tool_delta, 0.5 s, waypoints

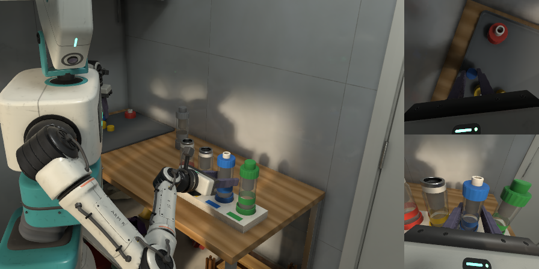R 104 600 1086, 70 30 65, 68 -1 -73, 51. L -468 657 1795, 6 97 23, 96 0 -26, 33. Camera 1547, 1 38 92, 100 -4 0

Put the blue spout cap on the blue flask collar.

R500500500500500500487 L444657410495500518488
